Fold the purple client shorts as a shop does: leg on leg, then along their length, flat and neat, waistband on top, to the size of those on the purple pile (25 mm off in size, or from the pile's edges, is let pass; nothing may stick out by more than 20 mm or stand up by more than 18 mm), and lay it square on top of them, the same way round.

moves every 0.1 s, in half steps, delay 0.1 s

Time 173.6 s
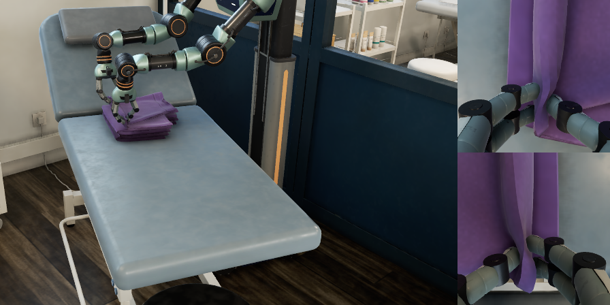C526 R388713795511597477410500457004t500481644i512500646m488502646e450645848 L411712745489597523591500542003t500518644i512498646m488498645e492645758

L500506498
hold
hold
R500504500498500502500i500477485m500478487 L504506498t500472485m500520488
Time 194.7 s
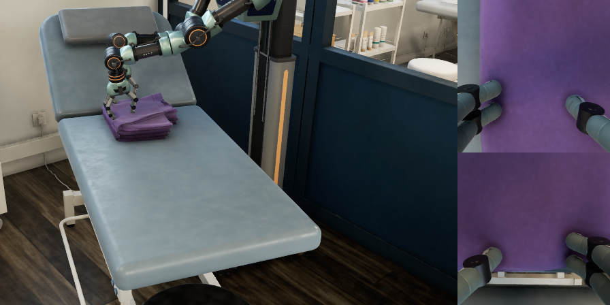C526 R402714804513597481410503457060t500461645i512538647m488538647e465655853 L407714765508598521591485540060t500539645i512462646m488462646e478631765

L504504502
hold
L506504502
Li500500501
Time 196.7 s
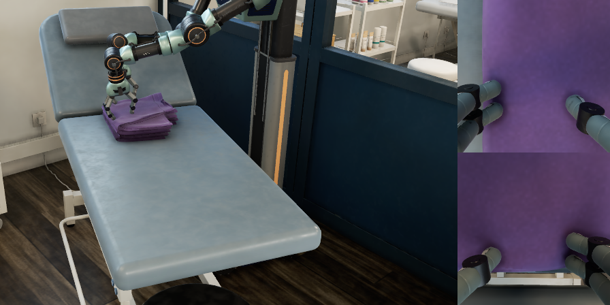C526 R402714804512597480410502457061t500460645i512538647m488538646e465655853 L407714765507598520591485540060t500539645i512462647m488463647e477629764

Rm500500501
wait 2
R504498498m500500501 L508494502
R504488498 L508484500
R504480500500502498500m500500501 L510476498504500498500
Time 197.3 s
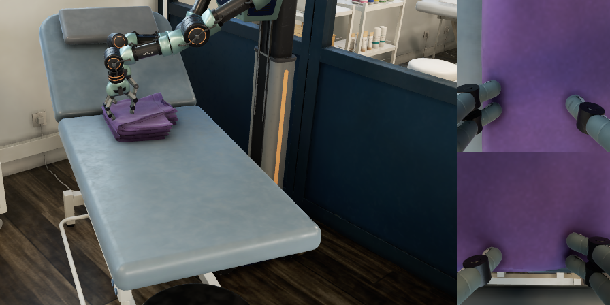C526 R402714804512597480410503457060t500461645i512538646m488538647e465655853 L407714765507598520591485540061t500539645i512461647m488461647e477630765

R504474500i500499500 L510470494504500500500i500501500
R504470500i500499500 L514468486504500502500m500501500
R502468500m500500499 L519468476506500504500m500503499
R500470502498500500500 L523470467506500506500
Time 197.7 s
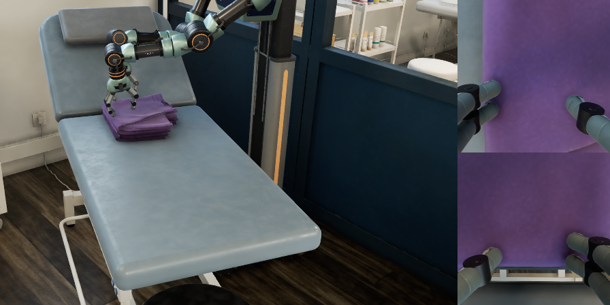C526 R402710804513597480410503458060t500461645i512539647m488538648e465655852 L409709763507597523591484539062t500539645i512462647m488458648e481636766

R500472502 L527472457504498508500
R502476502498500500500 L531476455502498510500m500501500
R502480502496500502500 L537480455500498508500
R502482502 L543484453500498508500
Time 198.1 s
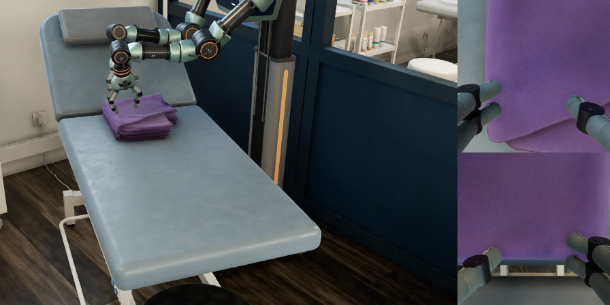C526 R402705804513597479410503458060t500461645i512538647m488538647e465655853 L413703755501597525591488540061t500539645i512462647m488461647e489643764

R502486502 L543488453498498510500
R500490500498500500500 L531492471
L512496490
L502498500
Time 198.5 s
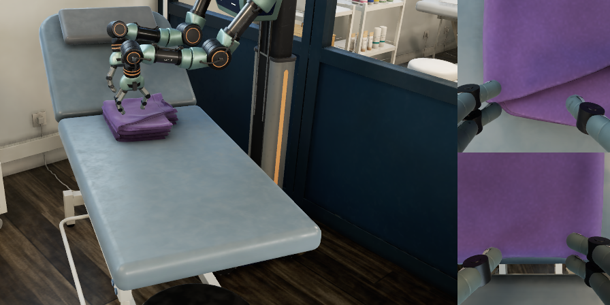C526 R402702804512597477410502457060t500461645i512538647m488538647e466655853 L421701747495597524591494541060t500539645i512462647m488462647e498650762

hold
hold
hold
B496500500
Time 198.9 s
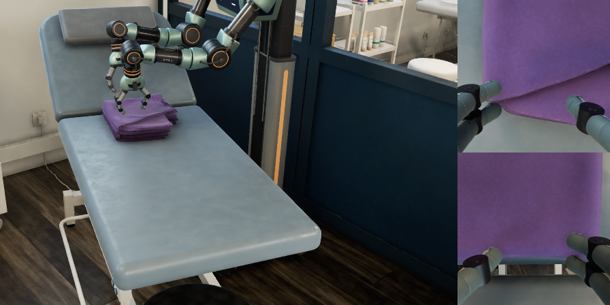C526 R402702804512597477409501457060t500461645i512538647m488538647e465655853 L421701747495597525591494541060t500539645i512462647m488462647e497650762

B484500500
R504498502 B467500500
B452500500
B446500499
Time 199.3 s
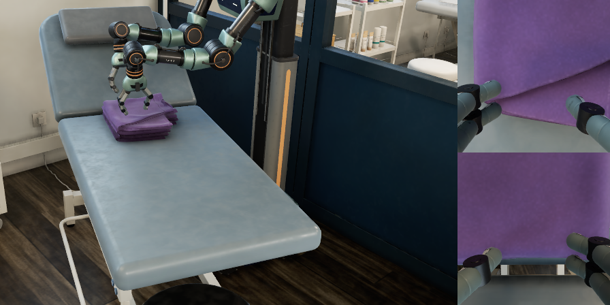C526 R406703806513597477410502458060t500461645i512538647m488538647e471655856 L425702748496597525591493541060t500539645i512462647m488462647e503650765

B445500499
B453500500
B467500500
hold
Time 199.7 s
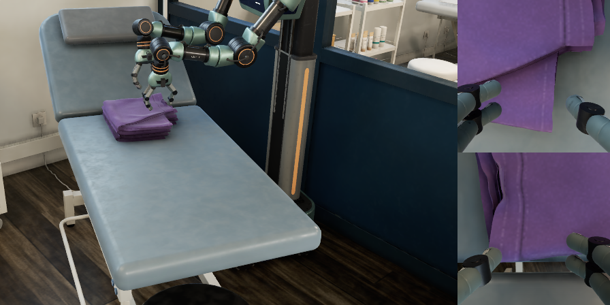C526 R428701816512597477409501458060t500461645i512538647m488538647e491655865 L447700759495597524591494541060t500539645i512462647m488462647e522650774

hold
hold
hold
hold
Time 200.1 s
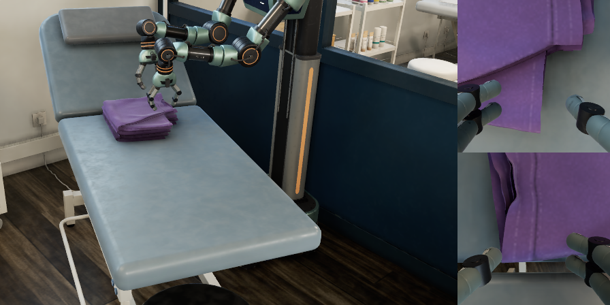C526 R429702817512597477409502458060t500461645i512538647m488538647e493655866 L448701760496597525591494541060t500539645i512462647m488462647e525649775

hold
hold
hold
hold
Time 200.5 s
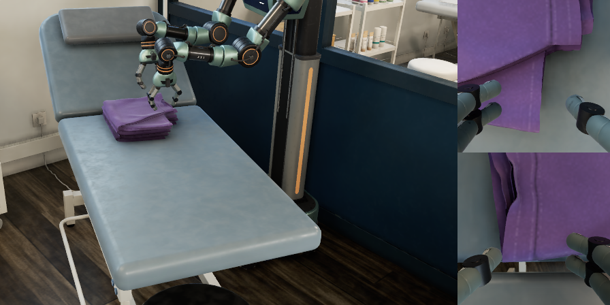C526 R430702817512597477409501458060t500461645i512538647m488538647e493655866 L449701760495597524591494541060t500539645i512462647m488462647e525650775

hold
hold
R500502504500494504500 L520504498496500500500
R496508506500490506500 L534510495492500498500
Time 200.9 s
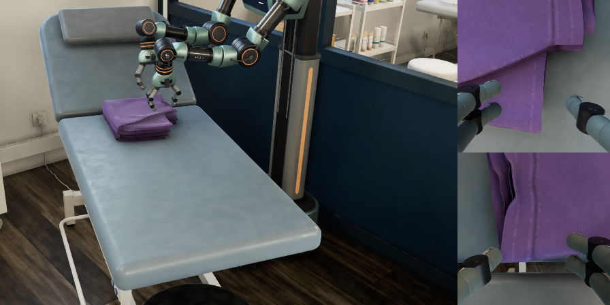C526 R430702817512597477409501458060t500461645i512538647m488538647e493655866 L448701760496597525591494541060t500539645i512462647m488462647e525650775

R494512506500488506500 L538516495490500498500
R494512506498490506500 L534516495490500498500
R496512504498492504500 L530518497492500496500
R498512502500494504500 L524516497492500496500
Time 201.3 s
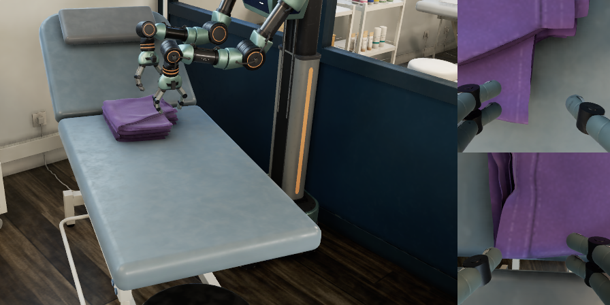C526 R428704818510597477413498451060t500461645i512538647m488538647e493656867 L455704758497598519591495541060t500539645i512462647m488462647e530653778

R500512498500494504500 L518518496492500498500
R500512496500496504500 L516518498494500498500
R502514498502496502500 L514518500494500498500
R502514500502498502500 L512518500496500498500
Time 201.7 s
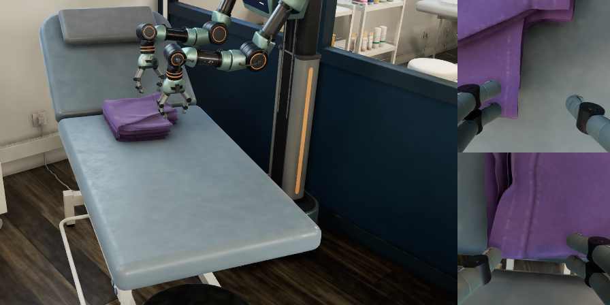C526 R428707818509597477415495448060t500461645i512538647m488538647e493656867 L459708758499599514591495541060t500539645i512462647m488462647e533655780

R502514500500498502500 L508518500
R502516500 L504518500
R502516500 L502516500498500500500
R502516500 L502514500
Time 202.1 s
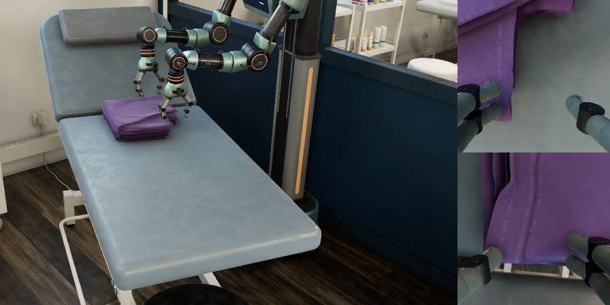C526 R428710818508597478416495446060t500461645i512538647m488538647e494656867 L460712757500599512591495542060t500539645i512462647m488462647e534656780

R502514500 L502512500500500500500
R502512498 L502512500
R502508498
hold
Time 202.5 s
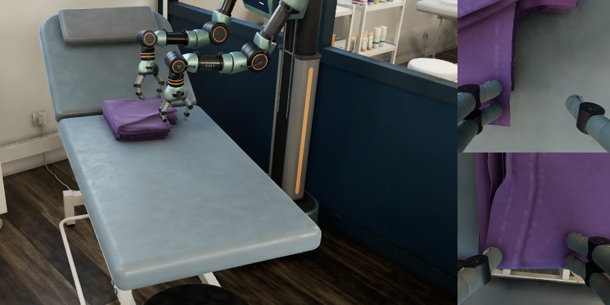C526 R428714817508597478416495446060t500461645i512538647m488538647e494656867 L460715757500599512591495542060t500539645i512462647m488462647e534656780

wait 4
L502502502
R502502500 L502504502
R502504500
R502506500 L504504502
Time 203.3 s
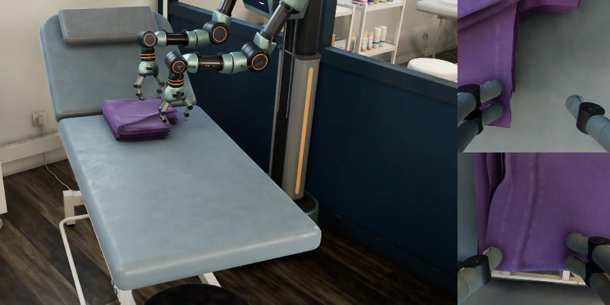C526 R428714817508597478416495446060t500461645i512538647m488538647e494656867 L460715757500599511591496542060t500539645i512462647m488462646e534656780

R502506498
R502508498 L504506502
hold
Lm500499501
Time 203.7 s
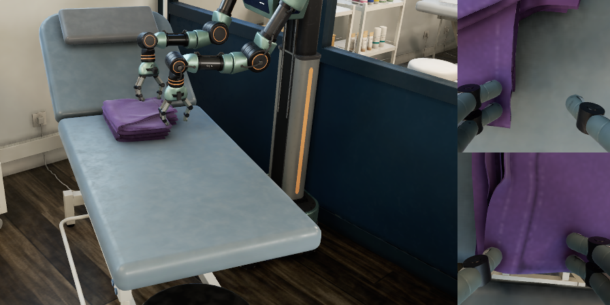C526 R428715817508597478416494446060t500461645i512538647m488538646e494656867 L460715757499599511591496542060t500539645i512462647m488462646e534656780

Li500499500
hold
R502506500
Lm500498501
Rt500500501
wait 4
Rm500501501
R502504500
hold
R502506500
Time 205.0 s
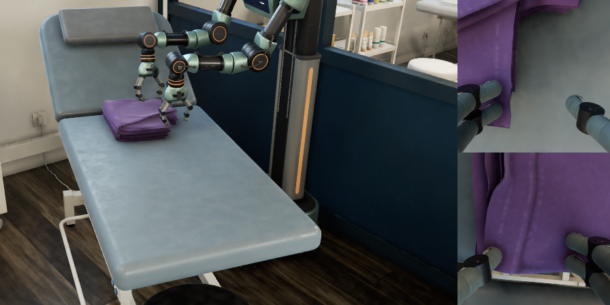C526 R428715817508597478416495446060t500461645i512538647m488538647e493655867 L460715757499599511591496542060t500539645i512462647m488462646e534656780

Rt500500499
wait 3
Lm500498501
Rt500500501
Rm500502500
L502508502
L502506502
R502506500
Lm500497501
hold
hold
R502500500500502500500 L504498502
R502492502502504498500 L504492502m500496502
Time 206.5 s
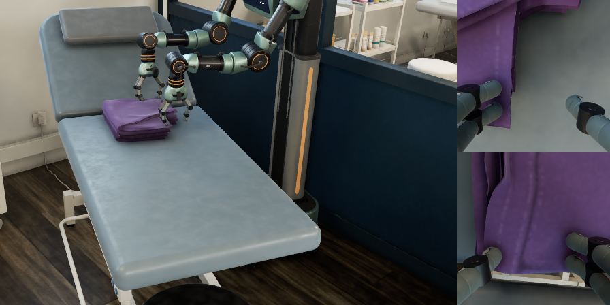C526 R428715817508597478416495446060t500461646i512538647m488538646e493655867 L460715757499599511591496542060t500539645i512462647m488462646e534656780

R502484500502506498500 L502484500
R500480500 L500474500504500500500m500498501
R500478498500504498500 L500466500504500502500m500501500
R498476498502504496500m500499500 L502464498504500502500m500503499
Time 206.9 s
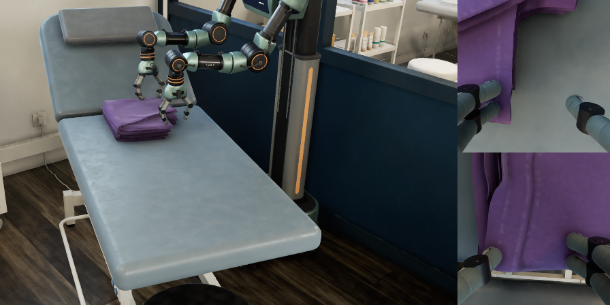C526 R428713817508597479414496449061t500461646i512538647m488539647e494656866 L460713757500599512591495542062t500539645i512462647m488459648e534656780

R494474492504504494500 L500460496504500502500
R492476490504504492500 L494456494506500502500m500502499
R492478486504504492500 L492456492506500502500
R492482486504504492500 L492460492506500502500
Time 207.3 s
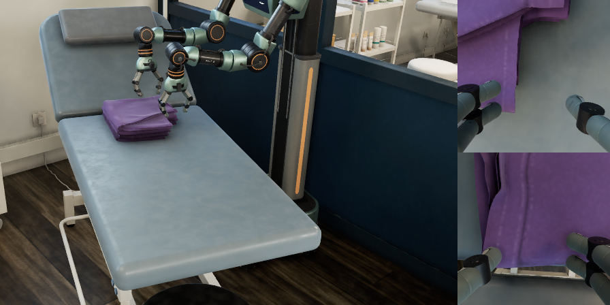C526 R426709815511597481413501451061t500461646i512538647m488539647e490653864 L459705757498599516591495541060t500539645i512462647m488462647e534655779

R492484486504504494500 L494462494506500502500
R492484488502506494500 L494464494506500502500
R492488488502506494500 L494468494504500502500
R490490488502506496500 L492470494
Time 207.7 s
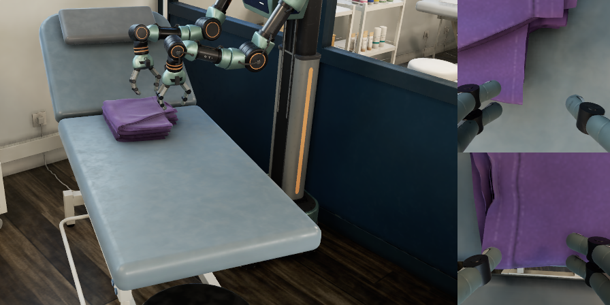C526 R425706813516597483411506454061t500461646i512538647m488538647e485650861 L458697755497598520591495541060t500539645i512462647m488462647e532654775

R496494492 L496482496
L498490500
L502498502
R502498502
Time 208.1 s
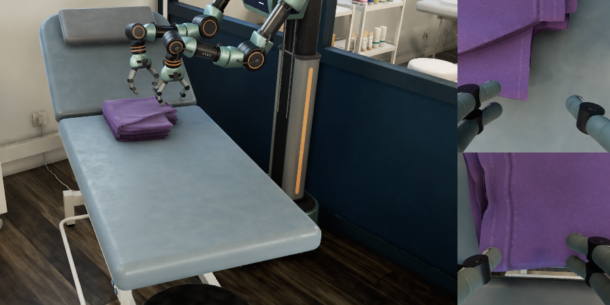C526 R423704811517597484410508457061t500461646i512538647m488538647e483648860 L456693754496598520591495541060t500539645i512462647m488462647e530653774

hold
hold
hold
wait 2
B498504500
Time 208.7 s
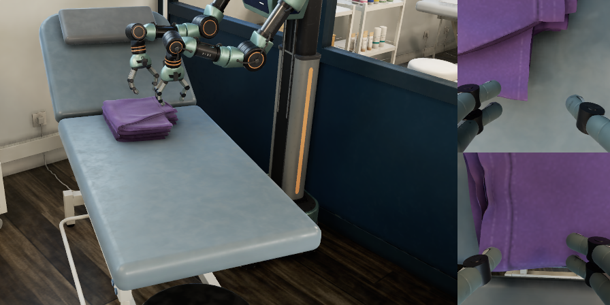C526 R423704811517597484410508456061t500461646i512538647m488538647e483648860 L456693754496598520591495541060t500539645i512462647m488462647e530653774

B491514500
B483528499
L508498498502500502500 B477539499
B477540499
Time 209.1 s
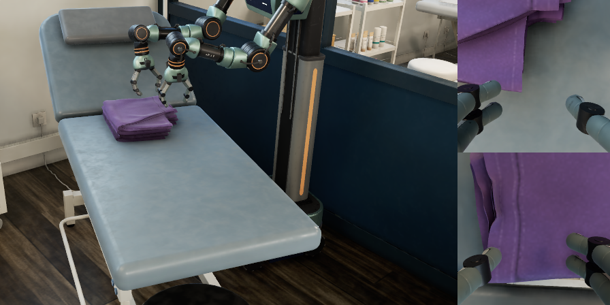C526 R429705807518597483410509457061t500461646i512538647m488538647e488648857 L462694751497598520591495541060t500539645i512462647m488462647e535653771

B481532500
B490516500
hold
L488500512
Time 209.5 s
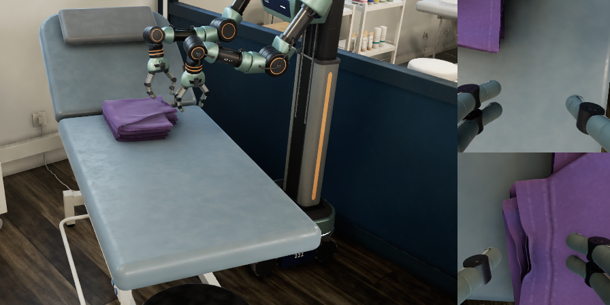C526 R442704798516597484410508457061t500461646i512538647m488538647e500648848 L475693741495598521591496541060t500539645i512462647m488462647e548653761

hold
hold
R512492492500500500500
hold
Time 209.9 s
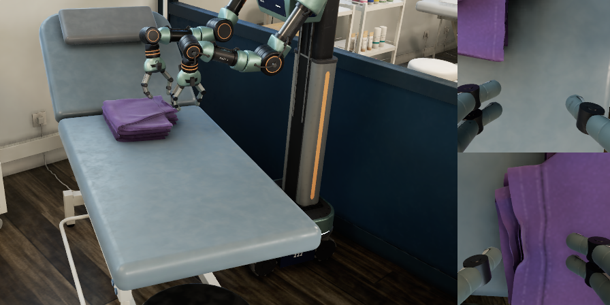C526 R439705800517597483410508457061t500461646i512538647m488538647e499648849 L473694743496598521591495541060t500539645i512462647m488462647e547653762

hold
hold
hold
hold
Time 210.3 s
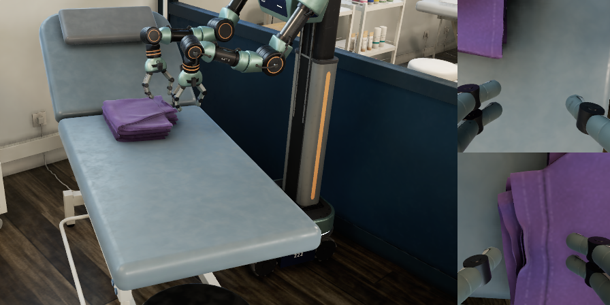C526 R440705799518597483410509457061t500461646i512538647m488538647e499647849 L473694743496598521591495541060t500539645i512462647m488462647e547653762

R500498500t500507500i500493500m500493500
R498500500500498502500t500512500i500488500m500488500
R494502500t500512500i500488500m500488500
R494502498500500502500t500513500i500488500m500488500
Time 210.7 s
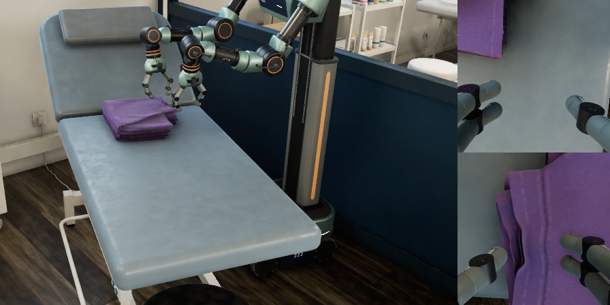C526 R440705799517597484411508456045t500469646i512531647m488531647e499647849 L473694743496598521591495541060t500539645i512462647m488462647e547653762

R496502500502502502500t500513500i500488500m500487500
R498504500t500513500i500488500m500487500
R498504500502500502500t500505498i500497499m500497499
R498506500t500514494i500489496m500489496
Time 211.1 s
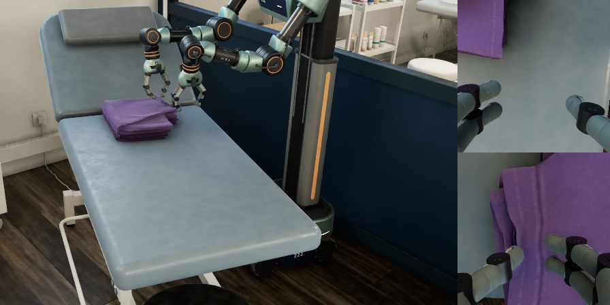C526 R438706799516597484410508457016t500484646i512517647m488517647e498646848 L473694743496598521591495541060t500539645i512462647m488462647e547653762

R498508500502500502500t500502500i500498500m500498500
R498510500502500502500t500510497i500492498m500491498
R498508500504500504500t500516492i500487495m500487494
R500510500t500499500i500500501m500500501
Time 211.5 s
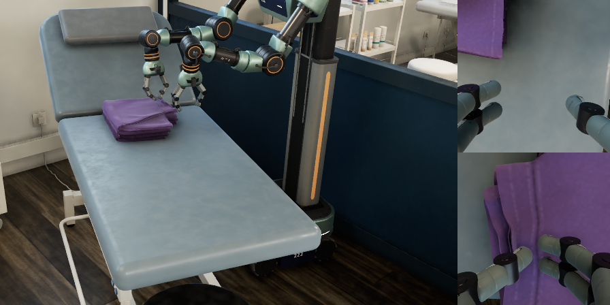C526 R437708799515598486410507457001t500492643i512511645m488510645e498646848 L473694743496598521591495541060t500539645i512462647m488462647e547653762

R500508500t500503500i500497500m500497500
R500508500t500490505i500505503m500506503
R500508502t500492504m500504502
R504508502i500504502
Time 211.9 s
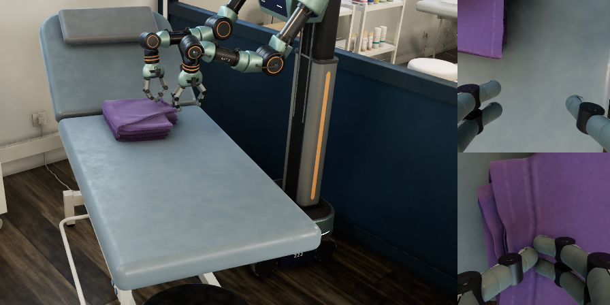C526 R437710798514598487410507457000t500492643i512509645m488509645e497645847 L473694743496598521591495541060t500539645i512462647m488462647e547653762

R504506502
R506506502
R506506502
R506506504
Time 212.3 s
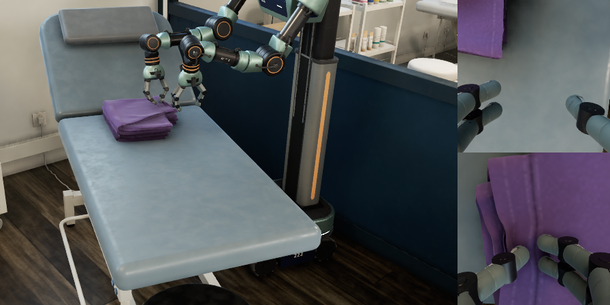C526 R438712799514598487410507457008t500487646i512512647m488512647e498646847 L473694743496598521591495541060t500539645i512462647m488462647e547653762

R510504506
R514504508
R518502508
R518502506
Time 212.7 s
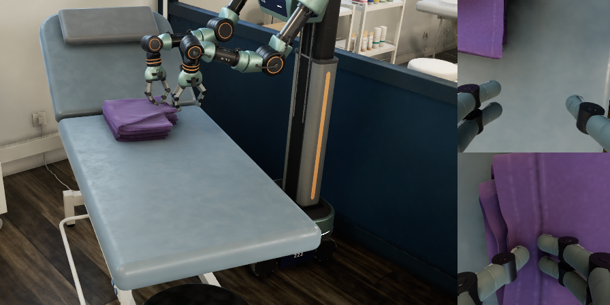C526 R439713800514598487410507457008t500487646i512512647m488512647e499647848 L473694743496598521591495541060t500539645i512462647m488462647e547653762

R518502506
R516500508
R516500508
R516500508
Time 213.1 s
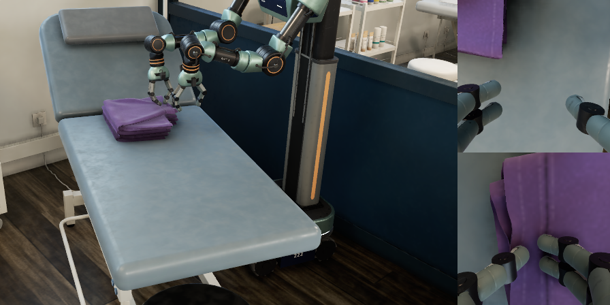C526 R442714801514598487410507457008t500487646i512512647m488512647e503649849 L473694743496598521591495541060t500539645i512462647m488462647e547653762

R516500506
R514500506
R514500506
R512500506
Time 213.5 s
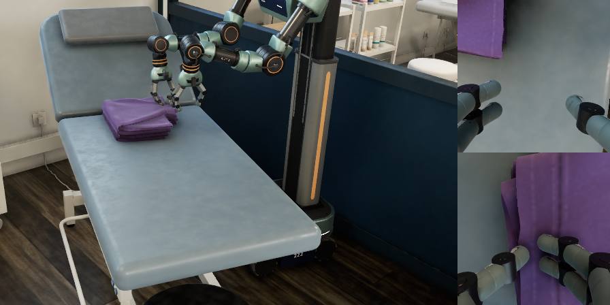C526 R445714802514598487410507457008t500487646i512512647m488512647e506651850 L473694743496598521591495541060t500539645i512462647m488462647e547653762

R510500504
hold
Rm500499499
hold
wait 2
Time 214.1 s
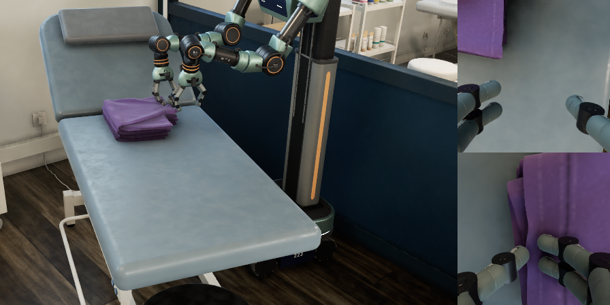C526 R446714803514598487410507457008t500487646i512512647m488512646e507652850 L473694743496598521591495541060t500539645i512462647m488462647e547653762

R502500502
R502502502
R502506502m500500501
R502508502
R502508502
hold
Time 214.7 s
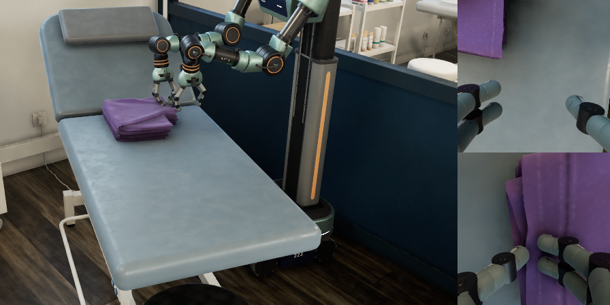C526 R446715803513598487410506457008t500487646i512512647m488511646e507652850 L473694743496598521591495541060t500539645i512462647m488462647e547653762

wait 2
Rm500502502
R504508502i500501500m500503502
hold
Rm500504502
R506506504
Rm500505503
Rm500506503
R504508504i500501501
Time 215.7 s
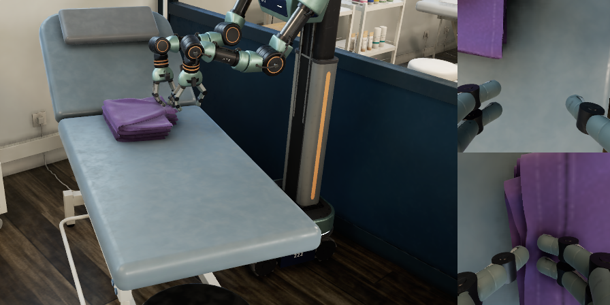C526 R446715803513598487410506457007t500487646i512512647m488510646e507652850 L473694743496598521591495541060t500539645i512462647m488462647e547653762

Rm500506503
hold
Rm500507503
R504506502
Ri500501500m500508503
R504508502
hold
Rm500508504
R504506504m500509504
hold
hold
Rm500509504
Ri500499500m500510504
Ri500499500
Ri500499500
Ri500501500m500510503
Ri500501500
Rm500511503
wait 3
R502506502m500511504
hold
hold
R502498502
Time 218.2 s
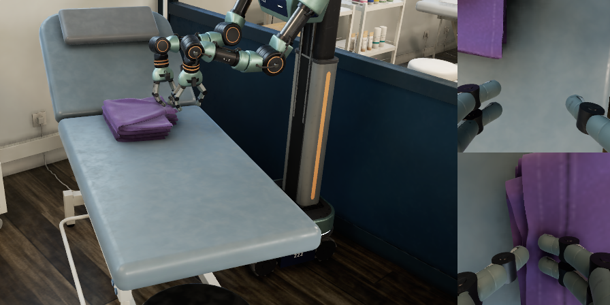C526 R446715803513598487410506457008t500487646i512512647m488512646e507652850 L473693743496598521591495541060t500539645i512462647m488462647e547653762

R502496502
R500494502
R500490502
Rm500507502
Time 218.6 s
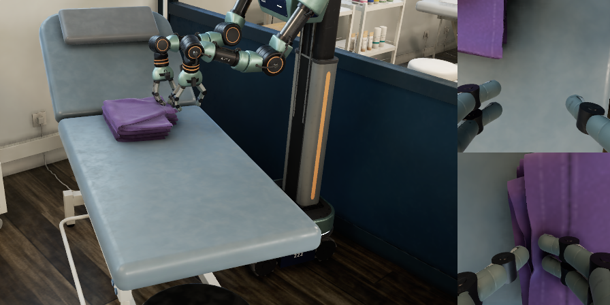C526 R446714803514598487410507457011t500487646i512512647m488516648e507652850 L473694743496598521591495541060t500539645i512462647m488462647e547653762

Rm500503501
R502498500m500500501
Rm500499500
Rm500497499
Rm500496498
R502492500498500500500t500492500i500508500m500505498
R500480500496500500500t500484500i500516500m500515498
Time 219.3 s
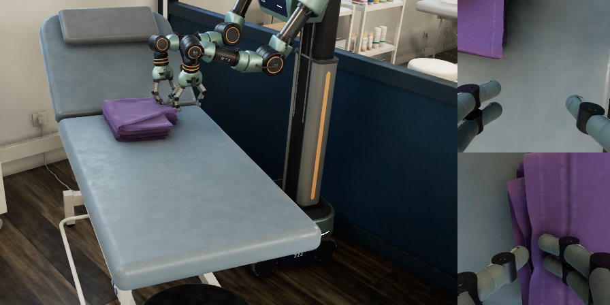C526 R446713803514598487410507457011t500487646i512513647m488516648e507652850 L473694743496598521591495541060t500539645i512462647m488462647e547653762

R498470502496500500500t500477500i500523500m500523498
R496468502496500500500t500481500i500519500m500517499
R494470502496500498500
R492468504496500498500m500503500
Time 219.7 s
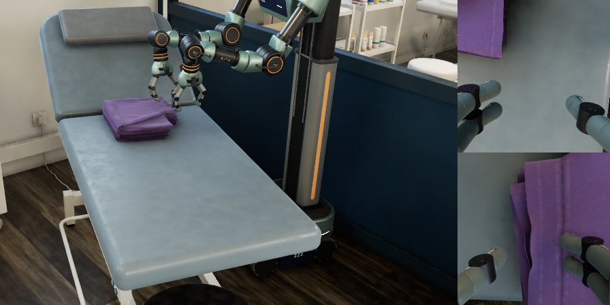C526 R445708803514598484410506457055t500464646i512534647m488537646e507652851 L473694743496598521591495541060t500539645i512462647m488462647e547653762

R490464504494500498500
R490464504494500500500
R490462502494500500500
R490460502
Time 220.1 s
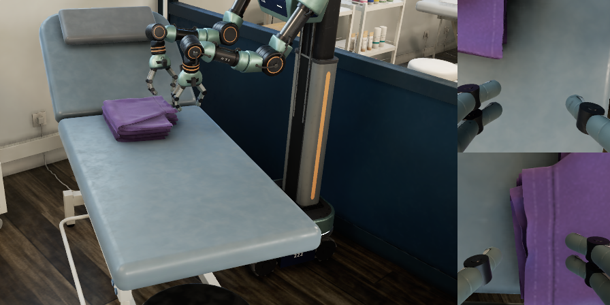C526 R443701803515597480410505456060t500461646i512537647m488538646e505652852 L473694743496598521591495541060t500539645i512462647m488462647e547653762

R490460504496500500500
R490458504496502500500
R492458504
R492454504496500500500
